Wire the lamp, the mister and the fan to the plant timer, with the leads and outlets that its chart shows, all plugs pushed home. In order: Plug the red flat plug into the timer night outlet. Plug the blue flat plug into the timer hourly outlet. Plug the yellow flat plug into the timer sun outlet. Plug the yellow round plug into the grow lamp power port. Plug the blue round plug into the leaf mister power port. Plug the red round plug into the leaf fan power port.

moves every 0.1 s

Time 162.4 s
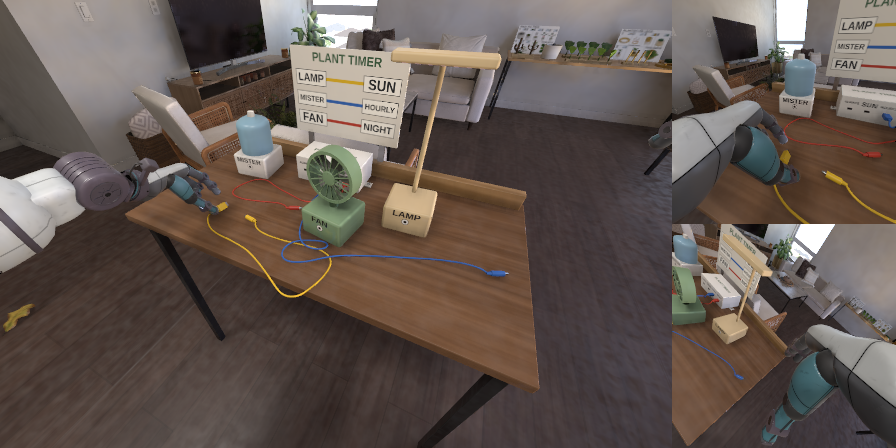C542 R607534314500600500507500600119t521486652i530630654m506630655e672546222 L418605393552583522525510404028t526471657i530401655m509446593e338562256

L502504497499481494500
L503503497501481494500
L503503497502481494500
L503504497502481493500
L504505497502481493500
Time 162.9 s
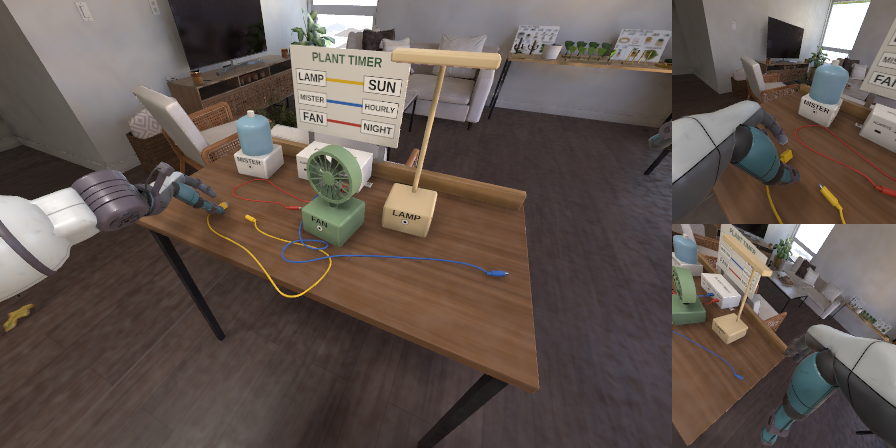C542 R607534314500600500507500600119t521486652i530630654m506630655e672546222 L419606392551576541557507418028t526471657i530401655m509446593e338566254

L504504498502481494500e506515505
L504504499502481494500e508516508
L504504499503480495500
L505505498504480495500
L506505499504481495500
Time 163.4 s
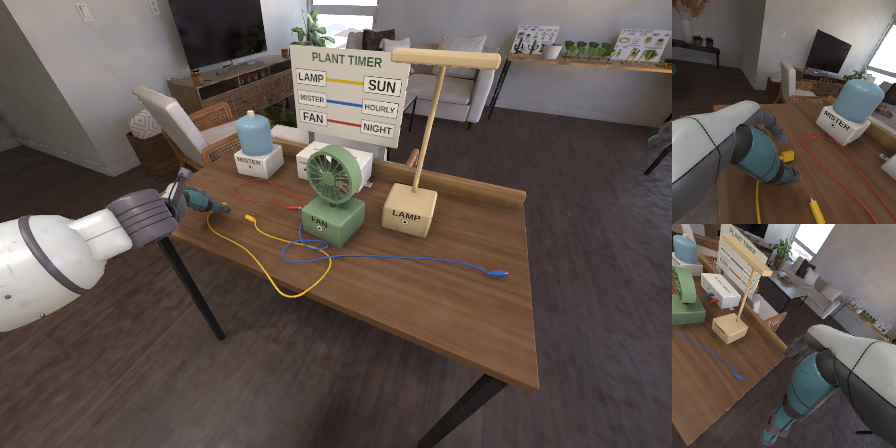C542 R607534314500600500507500600119t521486652i530630654m506630655e672546222 L421607392541567562582503442028t526471657i530401655m509446593e342576257

L506505500504481496500
L506505500504481496500e520527517
L506505500504482496500
L504503501502489498500
hold
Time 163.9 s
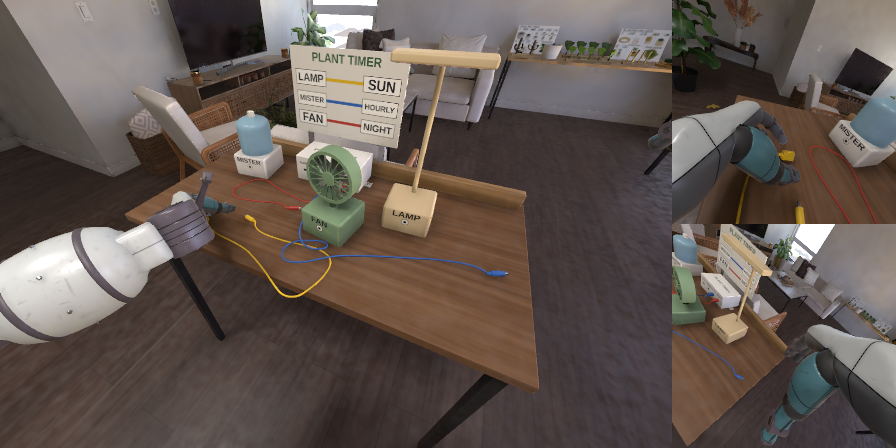C542 R607534314500600500507500600119t521486652i530630654m506630655e671546222 L422609393527561575594500465028t526471657i530401655m509446593e351588264

L500500500500499500500
L500501500
hold
Lt499486498i500505500
Lt498480496
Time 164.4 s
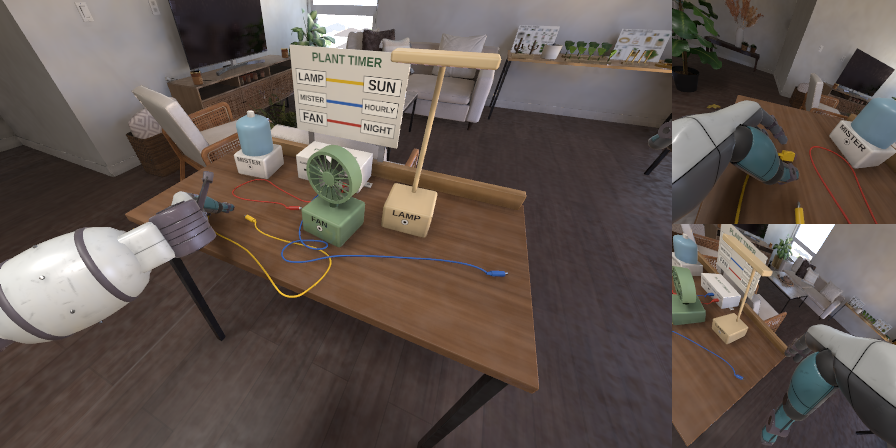C542 R607534314500600500507500600119t521486652i530630654m506630655e672546222 L422609393527561575594500466019t526464656i530403655m509446593e351589264

Lt498481496
Lt499488497
hold
hold
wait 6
L500499499
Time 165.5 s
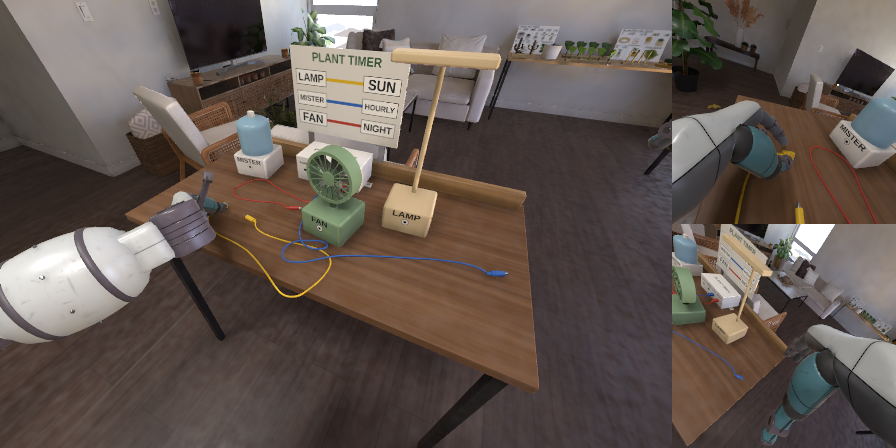C542 R607534314500600500507500600119t521486652i530630654m506630655e672546222 L422609393527561575594500466002t524448652i530405655m509446593e351589264

hold
hold
hold
L496502506497502497500
L493504511495505494500
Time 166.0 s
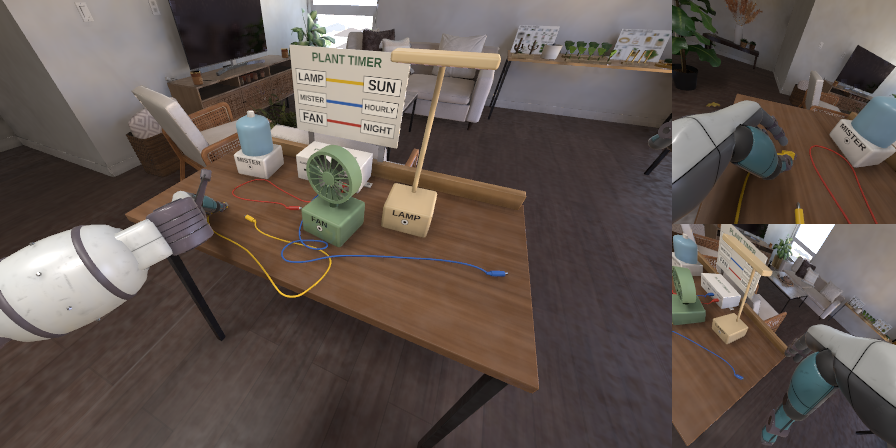C542 R607534314500600500507500600119t521486652i530630654m506630655e671546222 L422609394530562573593497464002t524448652i530405655m509446593e351588264

L491508511495505494500
L494511507496504495500
L496511503
L498508501499501499500
L499505500
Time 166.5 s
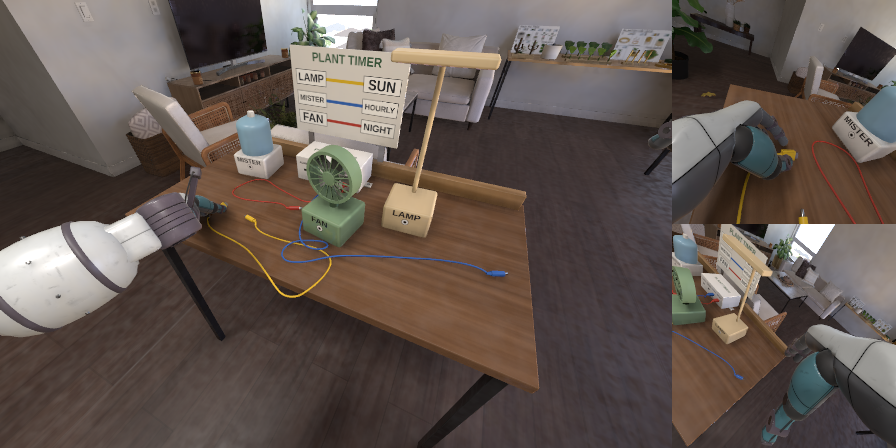C542 R607534314500600500507500600119t521486652i530630654m506630655e672546222 L420614396537563568591490460002t524448652i530405655m509446593e349587263

hold
hold
hold
hold
hold
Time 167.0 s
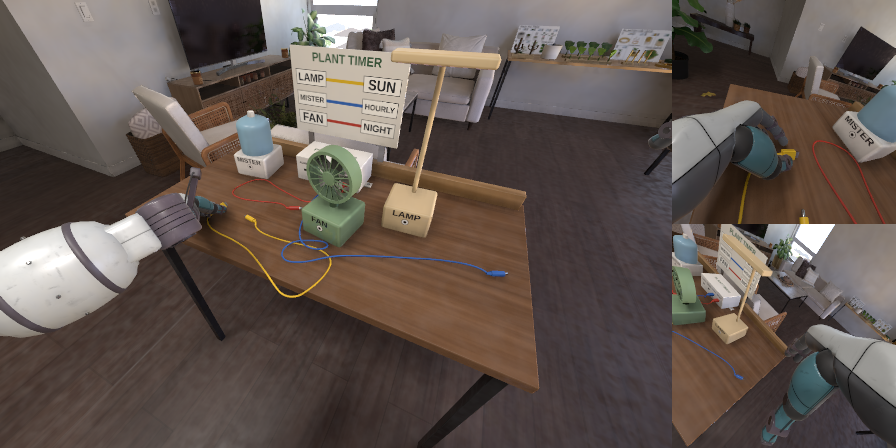C542 R607534314500600500507500600119t521486652i530630654m506630655e672546222 L420614396537563568591490460002t524448652i530405655m509446593e349587262

L500502499
L500503499
L500503499
hold
hold
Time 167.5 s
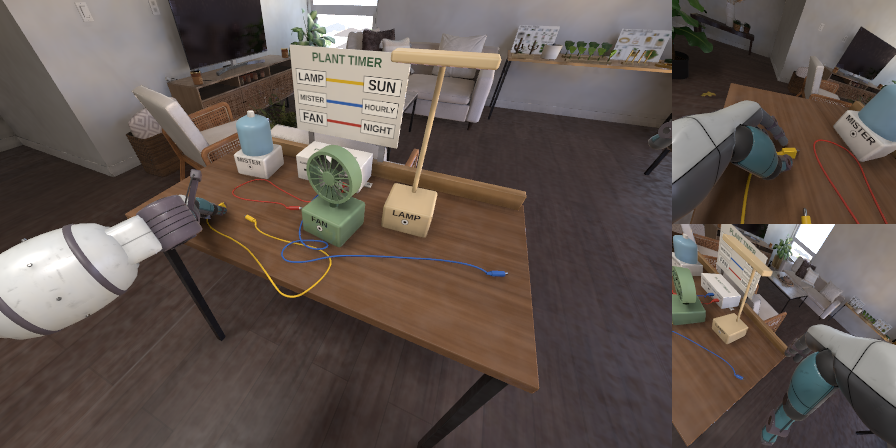C542 R607534314500600500507500600119t521486652i530630654m506630655e672546222 L420615396537563568591490460002t524448652i530405655m509446593e349587262

hold
Li500505500
Li500510501
hold
Lt498499499
Li500503500
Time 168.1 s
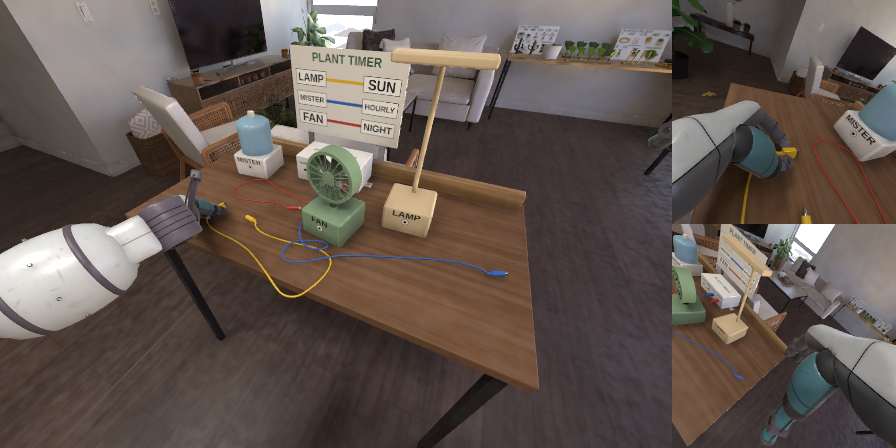C542 R607534314500600500507500600119t521486652i530630654m506630655e672546222 L420615396537563568591490460000t524448652i530415656m509446593e349587262

L500500500t497498498
Lt497497498
Lt496497498i500503500
Lt497497499i500505500
Lt497497500i500506500
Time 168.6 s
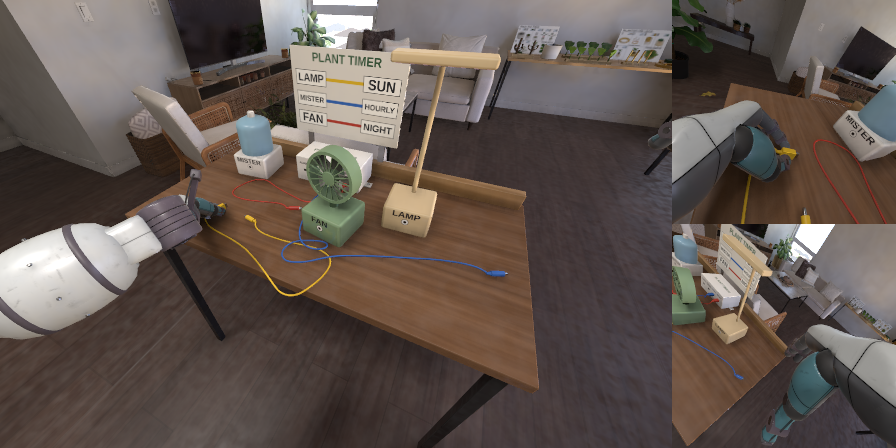C542 R607534314500600500507500600119t521486652i530630654m506630655e672546222 L420615396537563568591490460000t522446650i530417656m509446593e349587262

Lt497497500i500505499
Lt496498501
Lt496499501
Lt496501500
Lt496502500
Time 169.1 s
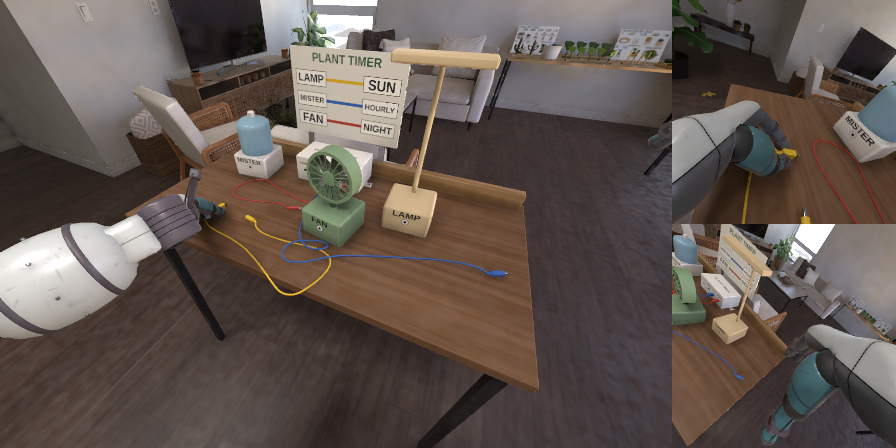C542 R607534314500600500507500600119t521486652i530630654m506630655e672546222 L420614396537563568591490460000t521446652i530418656m509446593e349587262

Lt499498498
Lt505480489
Lt505477488
Lt504480490i500505499
Lt503488494i499511498
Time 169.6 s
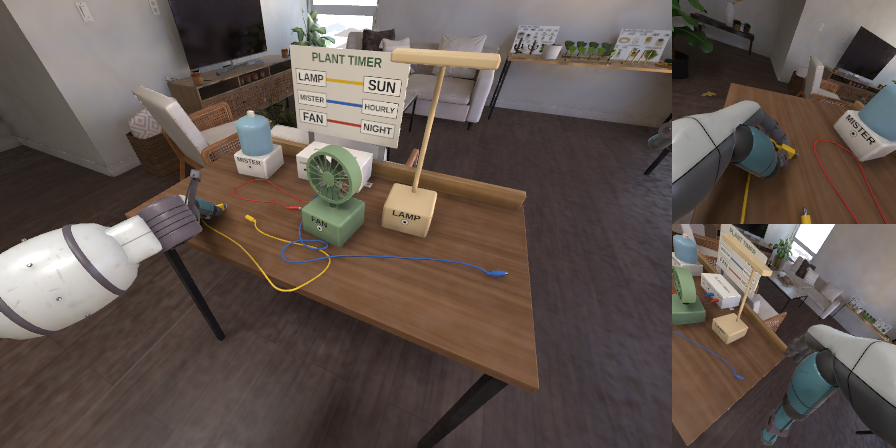C542 R607534314500600500507500600119t521486652i530630654m506630655e672546222 L420615396537563568591490460000t522436647i531412657m509446593e349587262

Lt503492496
hold
Lt503493497
hold
hold
